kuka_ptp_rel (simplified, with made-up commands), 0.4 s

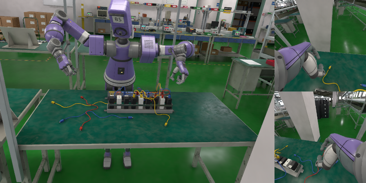R joints 40 130 -31 122 2 29 153, 406 -290 267, -5 63 -77, 100 3 -3, 9, tips 17 30 107, 18 64 108, 6 44 74, -10 40 66. L joints -21 96 62 122 79 -67 77, 484 304 256, 11 -40 -91, -89 -45 10, 11, tips 17 -29 106, 18 -65 108, 7 -44 74, -10 -40 66. Torso joints 414. Base. Camera 1596 -89 692, -90 14 -40, 12 99 7

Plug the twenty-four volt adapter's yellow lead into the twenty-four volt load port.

R: GRIP(8.9)
L: PTP_REL {A1 -4.38, A2 10.93, A3 -4.44, A4 0.62, A5 -11.89, A6 -5.37, A7 24.90}
L: GRIP(10.3)
